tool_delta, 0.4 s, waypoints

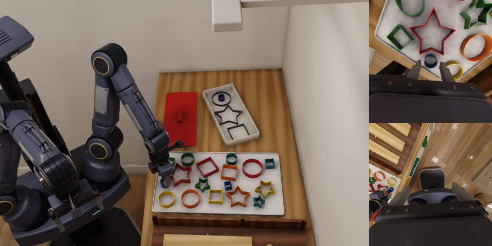R -378 1047 606, 0 100 0, -85 0 -53, 110. L -177 1313 907, 0 100 0, 49 0 -87, 48. Base. Camera 1358, -6 74 67, 100 8 0

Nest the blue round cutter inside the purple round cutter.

R500500500 L501501517500500502500 B500500499
